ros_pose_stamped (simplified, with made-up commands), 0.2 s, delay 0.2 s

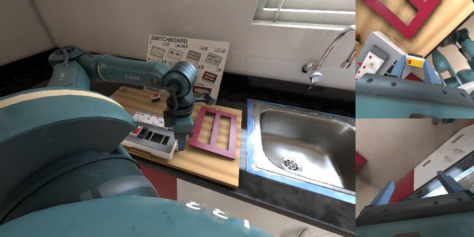R 390 -546 301, 0 0 -100, 0 100 0, 110. L 284 266 107, 1 0 -100, -56 -83 0, 44. Base. Head 47 43. Camera 85 61 468, 49 54 -69, 74 -68 0
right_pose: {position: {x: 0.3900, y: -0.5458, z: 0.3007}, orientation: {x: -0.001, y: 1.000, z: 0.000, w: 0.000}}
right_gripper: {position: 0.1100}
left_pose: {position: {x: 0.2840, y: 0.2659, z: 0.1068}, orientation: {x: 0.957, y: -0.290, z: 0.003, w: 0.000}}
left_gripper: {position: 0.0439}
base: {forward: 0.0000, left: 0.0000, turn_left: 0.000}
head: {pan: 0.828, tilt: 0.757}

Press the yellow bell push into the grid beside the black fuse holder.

right_pose: {position: {x: 0.3897, y: -0.5457, z: 0.3006}, orientation: {x: -0.001, y: 1.000, z: 0.000, w: 0.000}}
left_pose: {position: {x: 0.2495, y: 0.3528, z: 0.1200}, orientation: {x: 0.888, y: -0.459, z: 0.001, w: 0.000}}
left_gripper: {position: 0.0330}
base: {forward: 0.0001, left: 0.0000, turn_left: 0.000}
head: {pan: 0.825, tilt: 0.756}
